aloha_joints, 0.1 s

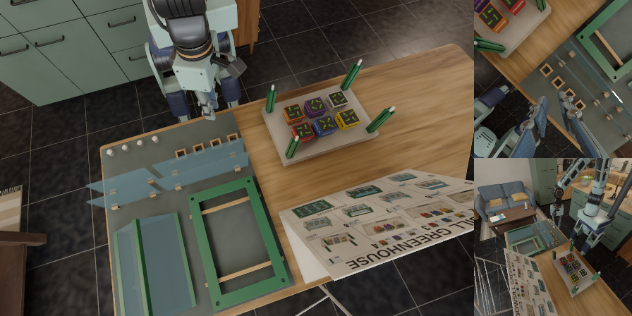R joints -25 15 -29 122 10 45 -73, 414 -5 205, 0 0 -100, 89 -46 -1, 22. Torso joints 414. Base. Camera 749 -22 673, -37 7 -93, 30 95 -4
[-0.433, 0.261, -0.502, 2.136, 0.182, 0.788, -1.277, 0.16, 0.414, 0.000, 0.000, 0.000]

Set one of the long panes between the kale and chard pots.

[-0.349, 0.306, -0.472, 2.087, 0.192, 0.790, -1.487, 0.16, 0.414, 0.000, 0.000, 0.000]
